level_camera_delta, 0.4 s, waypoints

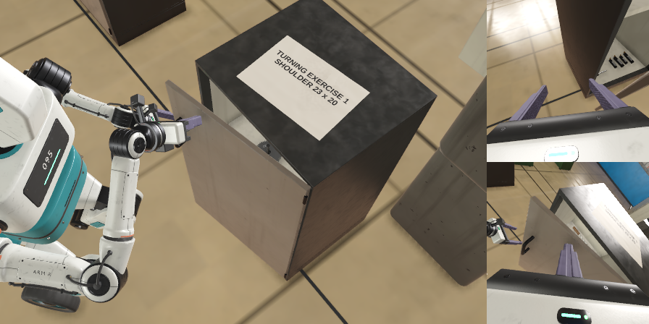R -135 1015 673, 48 62 63, 87 -41 -26, 0. L -244 1451 923, 65 71 27, 39 -1 -92, 106. Camera 1878, -1 88 48, 100 1 0

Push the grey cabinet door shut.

R525499531501497499501
